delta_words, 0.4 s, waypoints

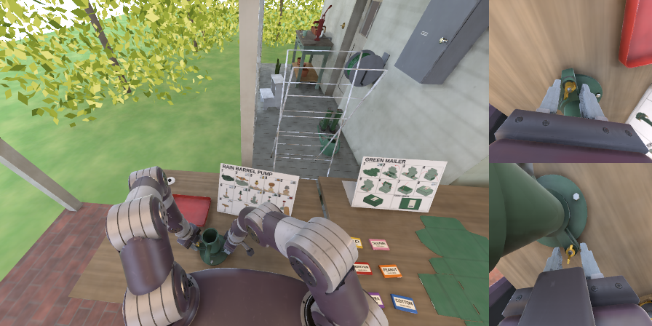R -69 900 300, -23 97 2, 47 9 88, 38. L -230 900 316, 22 98 -2, 48 -9 87, 38. Base. Camera 958, 0 72 69, 100 0 0

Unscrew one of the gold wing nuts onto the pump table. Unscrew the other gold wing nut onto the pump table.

R right 3 up 1 away 4 tipleft 5 L left 4 up 1 near 3 tipnear 1 tipright 4 B500500500
